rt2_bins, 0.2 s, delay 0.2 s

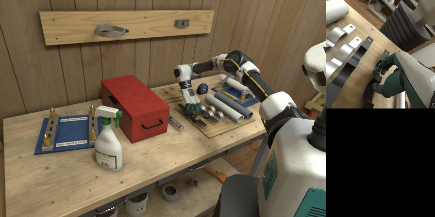R 350 -537 43, -1 0 -100, -75 66 0, 29, tips 15 25 125, 24 69 126, 6 69 125, -10 40 66, -21 39 60. Base. Camera 269 445 666, 20 -82 -53, -96 -28 8

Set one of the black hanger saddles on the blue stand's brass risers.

0 128 128 128 128 128 128 199 128 133 128 128 122 128 128 124 128 128 128 128 128 128 128 128 128 128
